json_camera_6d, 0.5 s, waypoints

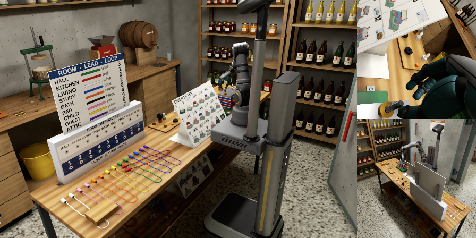R 318 -224 1873, 2 91 42, -98 9 -15, 20, tips 13 22 105, 21 56 105, 5 53 105. Base. Camera 823, -4 -90 -44
{"arm": {"position": [0.318, -0.224, 1.873], "rotation": [0.178, 0.405, -0.897, -0.984, 0.094, -0.153], "gripper": 0.020, "thumb": [0.013, 0.022, 0.105], "index": [0.021, 0.056, 0.105], "middle": [0.005, 0.053, 0.105]}, "base": [0.000, 0.000, 0.000]}

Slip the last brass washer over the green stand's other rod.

{"arm": {"position": [0.189, -0.287, 1.835], "rotation": [-0.257, 0.414, -0.873, -0.966, -0.087, 0.243], "gripper": 0.028, "thumb": [0.013, 0.019, 0.105], "index": [0.020, 0.060, 0.105], "middle": [0.005, 0.059, 0.105]}, "base": [0.000, 0.000, 0.000]}
